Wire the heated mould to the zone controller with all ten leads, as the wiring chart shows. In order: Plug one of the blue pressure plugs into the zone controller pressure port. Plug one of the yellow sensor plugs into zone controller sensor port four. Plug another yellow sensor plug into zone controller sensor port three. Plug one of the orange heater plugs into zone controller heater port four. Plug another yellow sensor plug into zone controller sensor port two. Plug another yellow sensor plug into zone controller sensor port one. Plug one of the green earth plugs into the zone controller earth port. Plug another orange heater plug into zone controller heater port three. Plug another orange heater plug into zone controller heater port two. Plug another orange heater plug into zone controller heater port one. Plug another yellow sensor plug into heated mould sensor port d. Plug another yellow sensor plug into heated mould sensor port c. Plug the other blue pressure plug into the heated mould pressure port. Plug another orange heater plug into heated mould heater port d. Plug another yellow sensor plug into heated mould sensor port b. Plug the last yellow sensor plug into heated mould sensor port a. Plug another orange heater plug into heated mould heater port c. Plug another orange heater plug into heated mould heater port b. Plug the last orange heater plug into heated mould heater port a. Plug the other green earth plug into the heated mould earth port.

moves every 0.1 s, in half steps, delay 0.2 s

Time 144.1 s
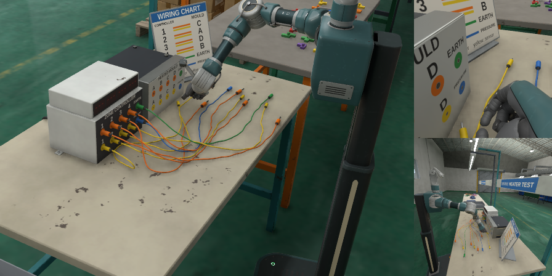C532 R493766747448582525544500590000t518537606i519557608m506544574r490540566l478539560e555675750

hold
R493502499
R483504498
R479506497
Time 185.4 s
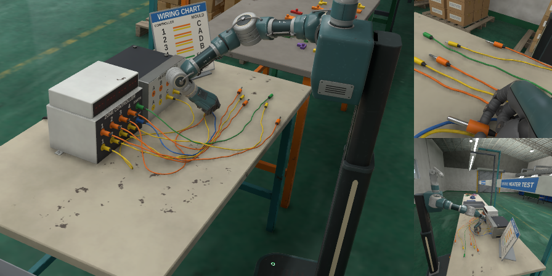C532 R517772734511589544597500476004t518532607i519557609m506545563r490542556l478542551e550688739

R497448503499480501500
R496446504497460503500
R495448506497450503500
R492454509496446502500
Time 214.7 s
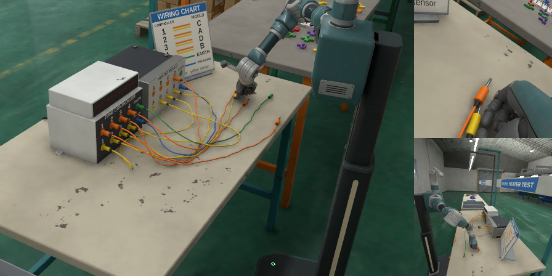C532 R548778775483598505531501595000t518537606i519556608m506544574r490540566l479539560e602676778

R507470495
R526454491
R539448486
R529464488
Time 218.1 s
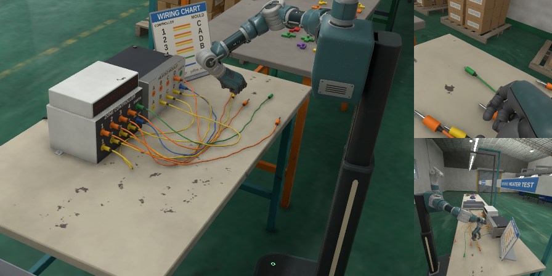C532 R542766767510589544598499481011t518528606i518565608m506544574r490540566l479539560e578683767

R503512505500500500500
hold
hold
hold
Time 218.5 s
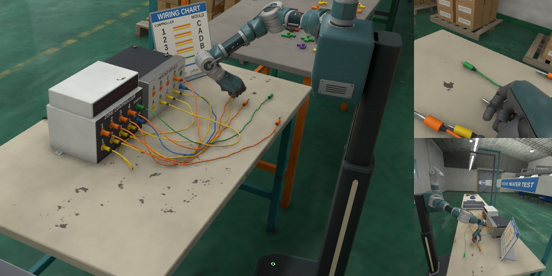C532 R542769769510589545598500478011t518528606i518565608m506544574r490540566l479539560e577685767

hold
R501500499
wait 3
R505508507
R508518518
R511526523
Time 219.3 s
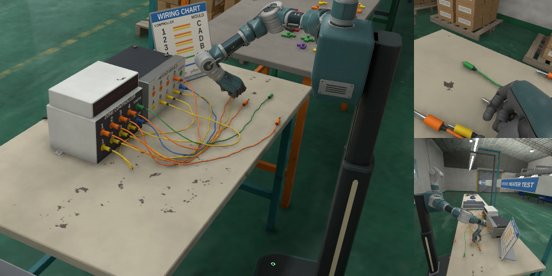C532 R542769769510589544598500478011t518528606i518565608m506544574r490540566l479539560e577685767

R511526523
R508522515
R509516505
R520508496
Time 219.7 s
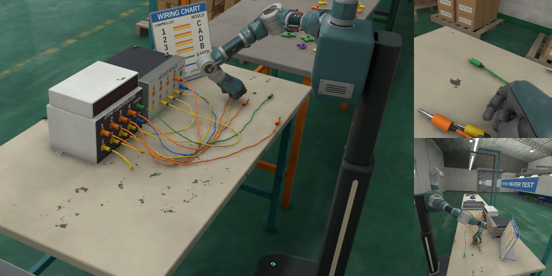C532 R544775774510589545598500478011t518528606i518565608m506544574r490540566l479539560e578687766

R531502492
R525502493
hold
R496506499
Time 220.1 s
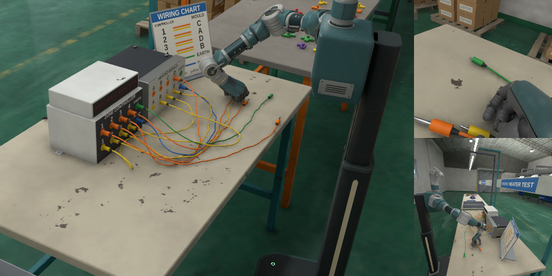C532 R548777774510589545598500478011t518528606i518565608m506544574r490540566l479539560e581687768

R490510499
hold
R500504497499500501500t499498501
R501502499t498497502
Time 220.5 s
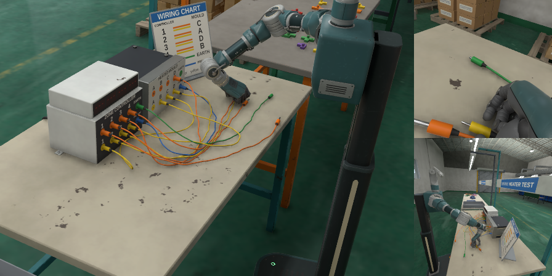C532 R548778774510589545598500478009t519531605i518565608m506544574r490540566l479539560e580688767

hold
Rt497496503
Rt498499502i500497500
Rt499502502i501495500
hold
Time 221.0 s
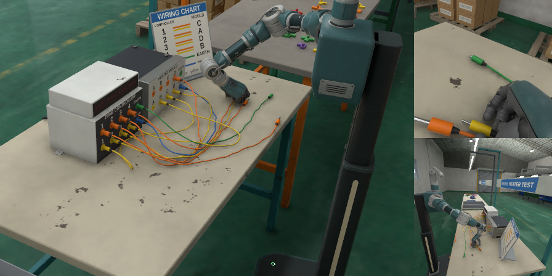C532 R548778774510589544598500478009t519530605i518565608m506544574r490540566l479539560e580688767

Rt499503501i501495500
Ri500495500
Ri500495500
Rt499498501i500499500
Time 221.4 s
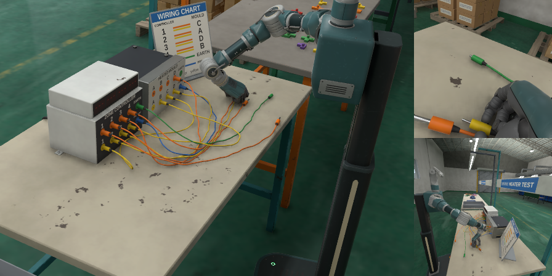C532 R547778774509589544598501478003t519533606i519559608m506544574r490540566l479539560e580688767

Rt499504498i501494496m500500499r500500499l500500498
Rt500511495i502488493m500500497r500500497
Rt500515493i503485491l501500497
R503500497m500500497r500500497
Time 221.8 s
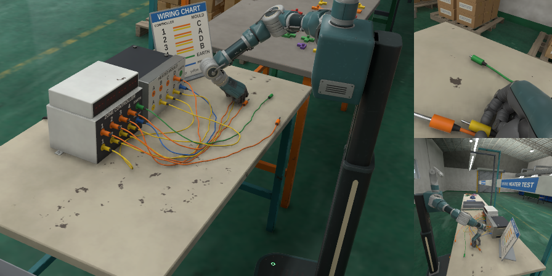C532 R547778774509589544598501478001t519534605i519557607m506544573r490540566l479539559e580688767

R503486497m500500497r500500497l501501497
R498464493500496500500t500515493i503485491m500500497r500500497
R482432478500482500500t501514493i503487492m500500497r500500497l500500498
R464408460501466499500t501509496i502491495m500500497r500500497l500500498
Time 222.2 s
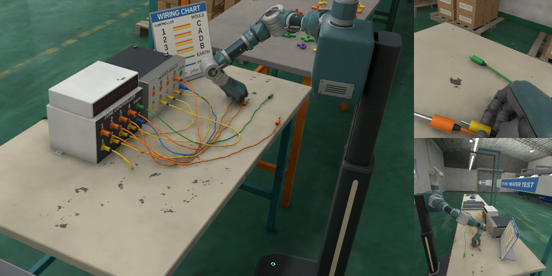C532 R547776774509589544598500478001t518534606i519556608m506544569r490540562l479540556e581686768

R444414440500458497500t500508496i501492495m500500497l500500498e465456491
R430434428500454497500t501510495i502490494m500500497r500501497l500501498e440458474
R420454418500452497500m500500497l500501498e419456455
R417468416500452497500m500501498e416464444
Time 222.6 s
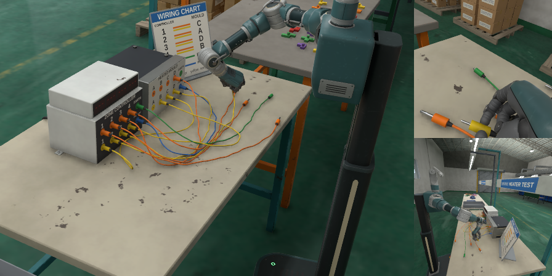C532 R538760764499589545600500503001t518534606i518556608m506544566r490540559l479540553e574677766

R416482414498454496500t500507496i501493496m500501498r499501499l500501499
R417492413497454497500l500501499
R416496414499452499500r499502499
R416498414499452499500
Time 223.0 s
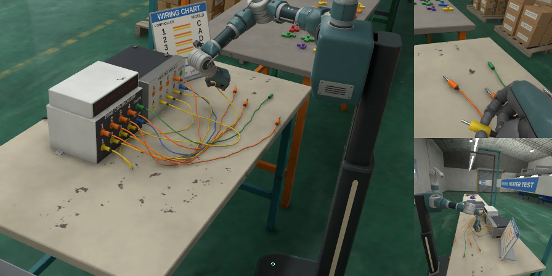C532 R519754746486590541592497538001t518534606i519556608m506545563r490541557l478541551e557673753

R414504413499452499500
R414508413499452499500t501509496i502491495
R414516416499452499500t501511495i502490494
R415526422497454500500t501512494i502488493
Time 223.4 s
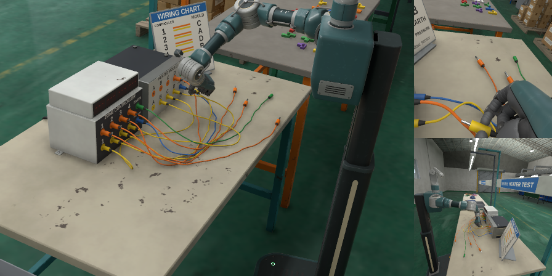C532 R499754727474591533573496568001t518534606i518556608m506545562r490543556l478542551e546674737

R422538444497460500500t501514493i503487492
R433546467500468500500t501515491i502485490
R453540490500482500500t503516491
R475530502
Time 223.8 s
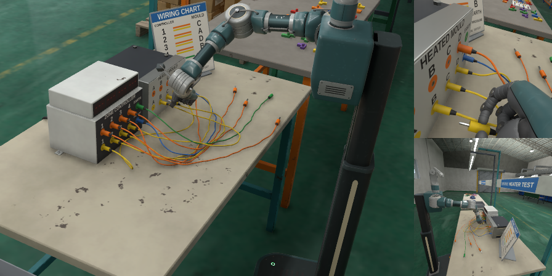C532 R481760713466591523548496588001t517535607i520556609m506545562r490543556l478542551e540679723

R490514505
Rt501511494i502488493
Rt501507497i502492496
hold
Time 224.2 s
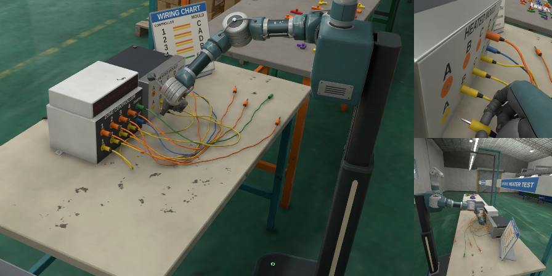C532 R476766713465591521543496590001t518535606i519556608m506545562r490543556l478542551e539682720

Ri499492495
hold
R501500499
R494502500500502500500
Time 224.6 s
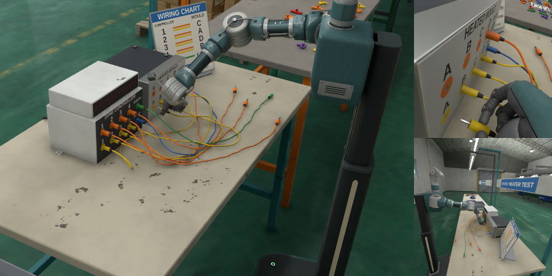C532 R476766713465591521543496590001t518534607i520556609m506545562r490543556l478542551e539682720

R490504502499506499500
R486506504499508499500
R485506502499508499500
R489504501500506500500
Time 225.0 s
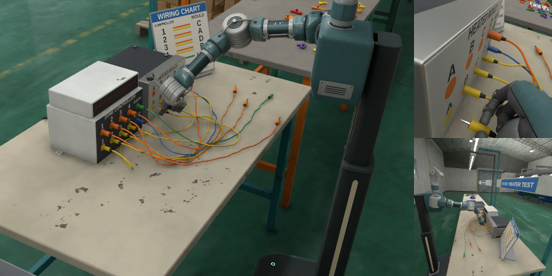C532 R474766714466592521546497589001t518534607i520556609m506545562r490543556l478542551e539684717

R492500503
R493498502
R496496502
R497494500
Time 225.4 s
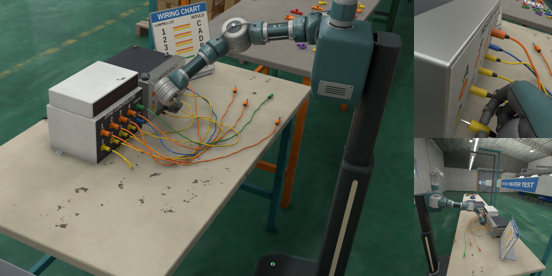C532 R471767715467592522549497587001t518534607i520556609m506545562r490543556l478542551e539685714

R496492502
R497492500
Rt502508496
Rt502510495i501490494
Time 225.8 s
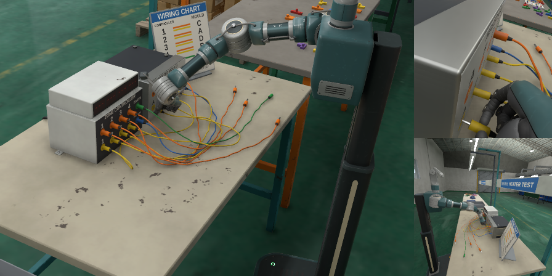C532 R470766715467592522549497587001t517534607i520556609m506545562r490543556l478542551e538685714

Rt502511494i501489493
Rt503515492i502485490m500500501
R500498500t504522486i505480484
R497498500t504524484i505478482
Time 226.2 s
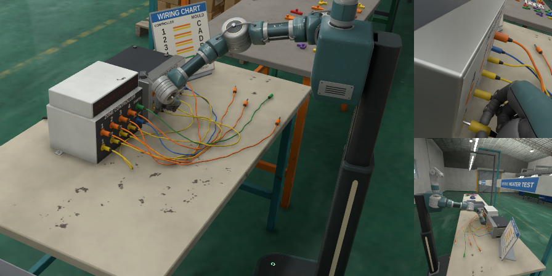C532 R470766715467592522549497587001t517534606i518556609m506545562r490543556l478542551e538685714

R494498500t504525483i505477481
R492498501
R490498499
R489498498
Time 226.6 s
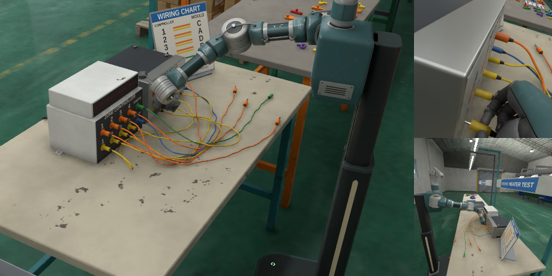C532 R469766715467592522549497587000t518535606i519556609m506545563r490543556l478542551e538685713

R486498498
R484498500
R482498500
R479498500
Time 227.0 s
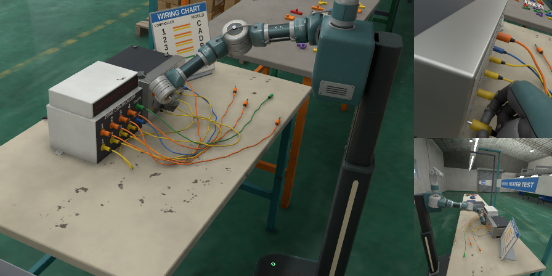C532 R468766715467592522549497587000t517536606i518557609m506545563r490543556l478542551e538687711

R473498500
R469498502
R473500500
R483500498t506521485i506474481m500500499e502512489
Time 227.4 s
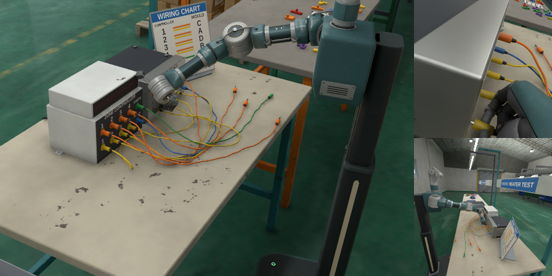C532 R466766716467592522550497587000t516537605i518558609m506545563r490543556l478542551e538688707

R493500502e503508508
R502498504e504500522
R503498503e501500517
hold
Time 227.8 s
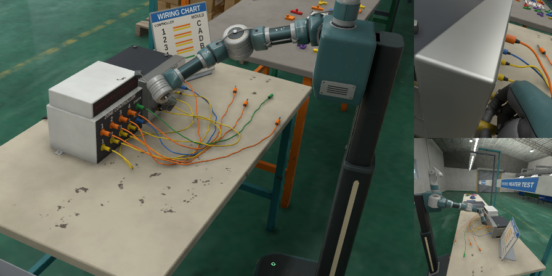C532 R466766716467592522549497587000t515538605i518559609m506545562r490543556l478542551e539689710

hold
hold
R501498499t503512493i503485492
R505498497t500501500i500499500
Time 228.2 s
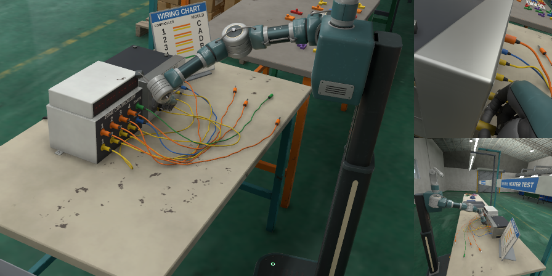C532 R466766716467592522549497587000t515538605i518559609m506545562r490543556l478542551e539689711

R505498497t500499500i500501500
R507496495t500499499i500502500
R514484494t500498499i500502499
R525470493500502500500t500498500i500503500
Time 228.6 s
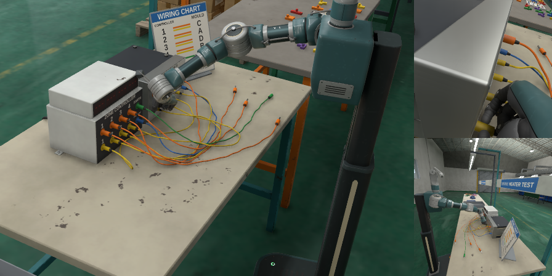C532 R467766716467592522549497587002t515536606i518560609m506545562r490543556l478542551e539688712

R560458492501516501500t500492501i499508499m500499504r500500503l500499503
R594458490501530501500t501492502i499506499m500499506r500499504
R614472492501540501500t501494501m500500506r500498507l501498506
R622490496501544501500m500500506l500499503e515486546
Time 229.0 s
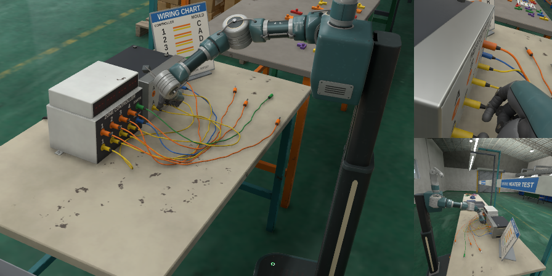C532 R479759715469591526558497581011t516529606i517566608m506544566r490542558l478541553e540682723

R623500497503546500500t501499500m500500506r500501503l500500503e508468531
R625502498503546500500t501500500r500500502l500500502e509464532
R626502497503546500500r500500502e515476537
R626502497503546500500m500500501r500499503e518486537
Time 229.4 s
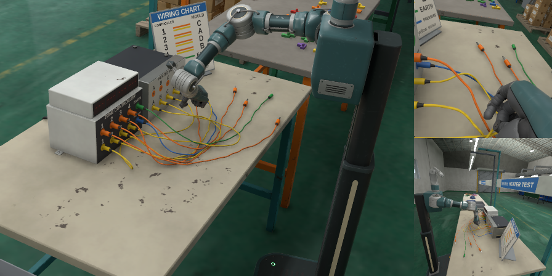C532 R505758715477591536581497559014t517527606i517567608m506544573r490541563l478540557e543676732

R625502498503546500500r500500501l501500501e524496542
R625502498500546500500r500499501e531508549
R626504497500546500500e540512557
R623502497501548501500l500499501e543514554
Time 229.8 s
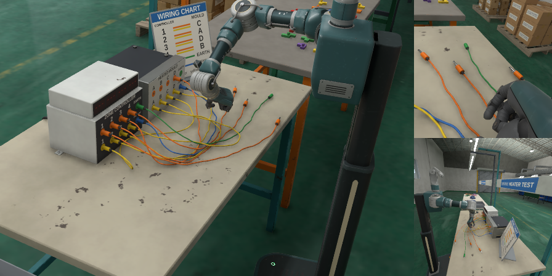C532 R531758715489590542596498529013t517527606i517567608m506544574r490541566l478540559e548675742

R623504497501548501500
R623506497501546501500
R623510497503546500500e568524563
R619512499503544500500
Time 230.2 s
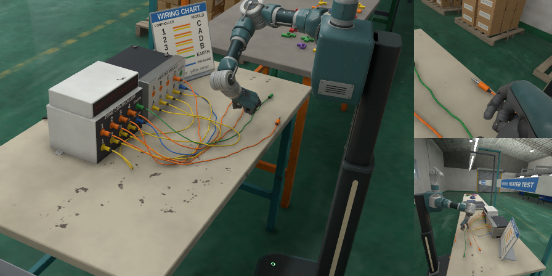C532 R558759715502590545600499496013t517527606i517567608m506544574r490540566l478539560e559677754

R602524505500538500500
R580536512500530500500
R550536513500518500500
R522528509
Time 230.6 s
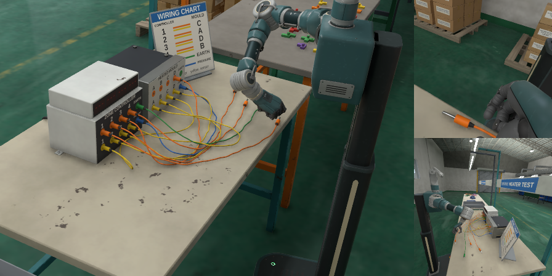C532 R580765717514589543595500468013t517527606i517567608m506544574r490540566l478539560e573682765

R504516504
hold
hold
hold
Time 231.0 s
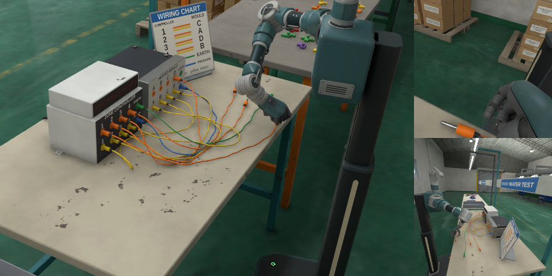C532 R583769719516589543594500465013t517527606i517567608m506544574r490540566l478539560e575684766

R507510507
R511524515500498500500
R512534519
R509534516500498500500
R506528511
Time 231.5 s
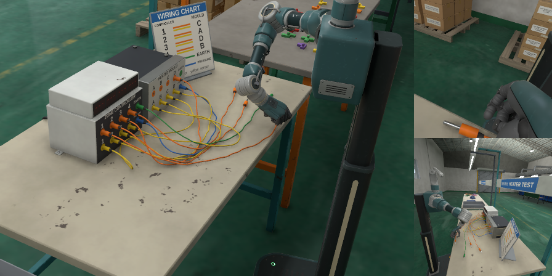C532 R584772721515589543594500466013t517527606i517567608m506544574r490540566l478539560e577686766

R504520504
R503510500
hold
R501500499
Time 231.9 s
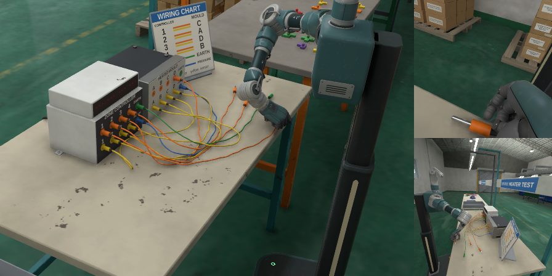C532 R585778724515589543594500467013t517527606i517567608m506544574r490540566l478539560e578688766

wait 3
Rt500505500i500495500
R501500499
hold
R501502499i500495500
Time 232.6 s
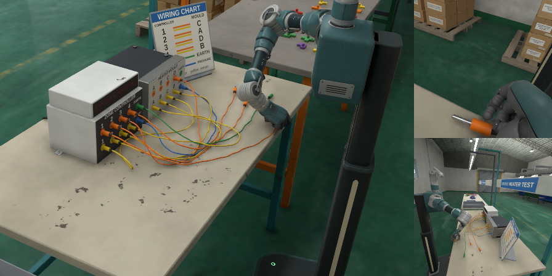C532 R585778724515589543594500467009t517530606i518564608m506544574r490540566l478539560e578688766

R501502499t500501500i500495500
Rt500501500i500495500
R501500499t500499500i500499500
R501498499t501504497i501496497m500500499r500501499l501500499
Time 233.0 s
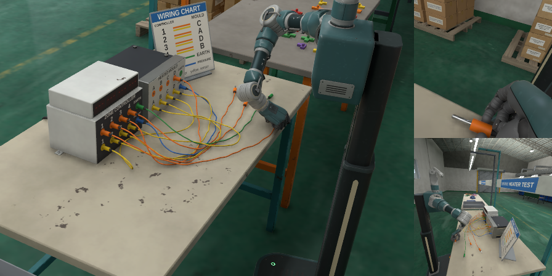C532 R585779724515589543594500467005t517532607i518560608m506544574r490540566l478539560e578688766

R500482500t501510495i502491495m500500497r500500497l501500497
R496462499500496500500t502513493i503488493
R476432500500480500500m500500497r500500497
R449410503500464500500t501513494i501487493m500500497r500500497l501501497e470448495
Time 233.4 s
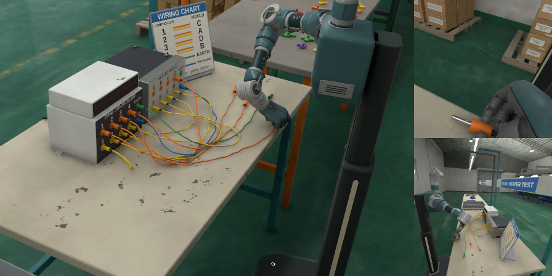C532 R585775724515589543595500468003t518533606i520559607m506544571r490540564l479539557e579686767

R422414506500454497500i499486493m500500497e451446480
R403432507500450497500t502513493m500500497r500500497
R390450509500448497500m500500497r500501497l500500498
R387462512500448497500
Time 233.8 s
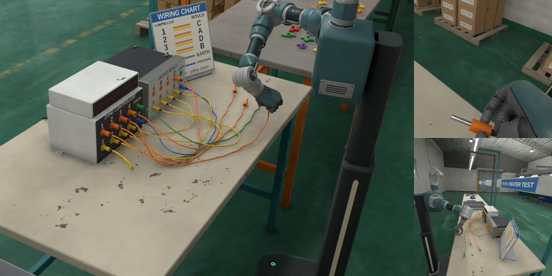C532 R569758726502590544600499499003t517533606i521558609m506544568r490540561l479540554e570675764

R386470511499448499500i499486491m500500497r500501497l500500498
R383476511500448500500
R383480511500448500500e459470461
R383482511499448499500i503487492m500501498r500501499l500501499
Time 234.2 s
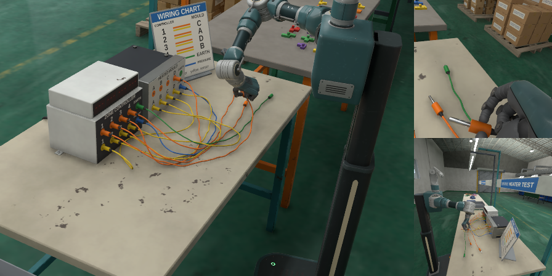C532 R543751728487590541593497536002t518534606i518558608m506544564r490541557l479540552e560669757

R380482511499446499500
R382484513499446499500
R382484513500448500500r499501499l500501499
R383490514500450500500
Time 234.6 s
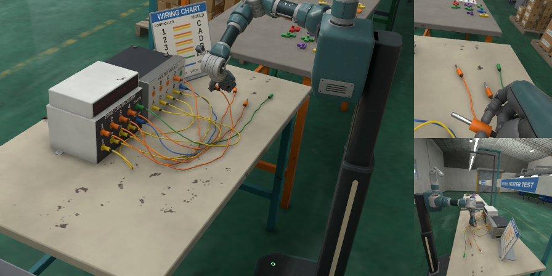C532 R517746731474591532572496569003t518533606i518558608m506545563r490542557l478541551e554663750

R398506516499456499500
R417524518497464500500
R444530515499478501500
R471526509
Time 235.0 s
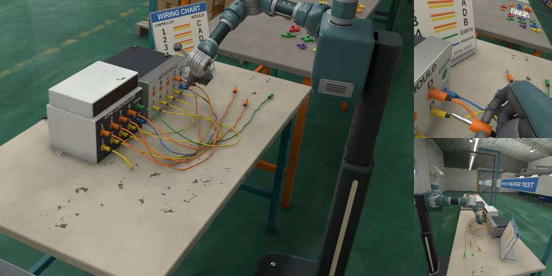C532 R494747734466592522546496588003t518533606i518558608m506545562r490542556l478542551e551662746

R490514502
Rt501511494i502488492r500501500
Rt501507497i502492495
Rt500505497i501494496
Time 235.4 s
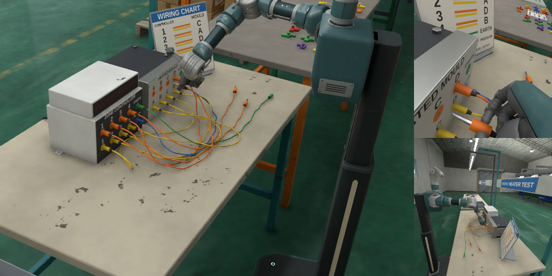C532 R490750736465591521543496590003t518533606i518558608m506545562r490542556l478542551e550664745

R501500499
R499500499500498500500
R490502502500492497500
R483504504497488495500
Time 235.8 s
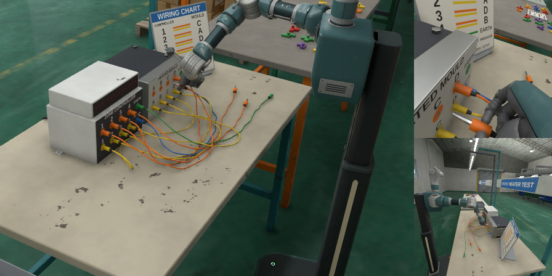C532 R490751736465591520543496590003t518533606i518559608m506545562r490543556l478542550e550664745

R483504504
R488500505
R490498502
R492498503
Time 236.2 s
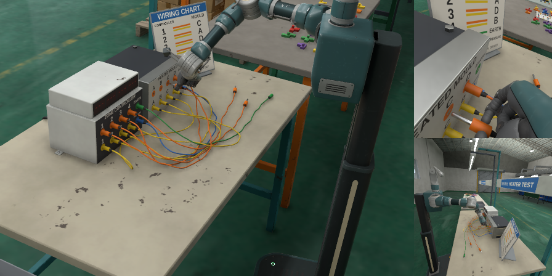C532 R486752737466593517538497593003t518533606i518559608m506545562r490543556l478542550e550664744

hold
hold
hold
R499498499t500508496i502490494m500500501l500500501
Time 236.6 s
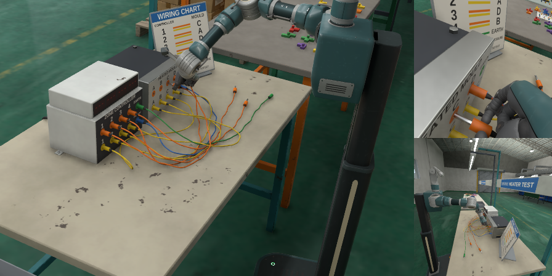C532 R485752738466592517538497593003t518533606i518559608m506545562r490543556l478542550e549665744

R494498498t500510495i502489493
R490498499t500511495i502488493
R487498502l501500500
R486500504t501514493i503485491m500500499
R482498505t502516492i504483490
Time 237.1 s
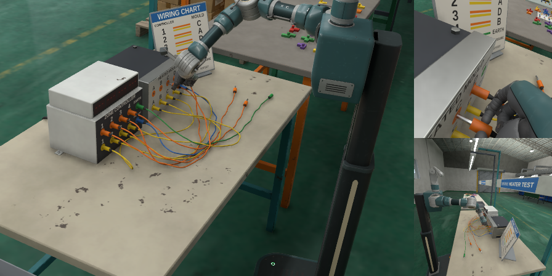C532 R484752738466593517538497592003t518534606i518559608m506545563r490543556l478542551e549665743

R479498506500498500500t503518490i504481487
R473500503t504520488i504479485
R476502497t504523486i505477483
R472500499t505523487i505476482
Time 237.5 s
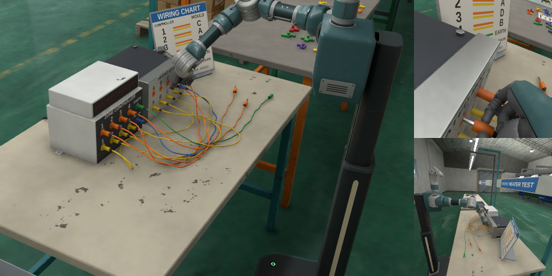C532 R481751740467593517538497593003t516534606i518559608m506545562r490543556l478542551e548666742

R467500501
R467500501t505523486i505476483
R474500499
R480500498
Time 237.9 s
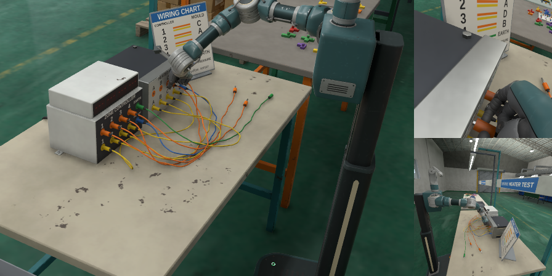C532 R478751741467593517539496592002t515535605i518560608m506545562r490543556l478542551e547667740

R487500502
R496500504
R496500504
hold
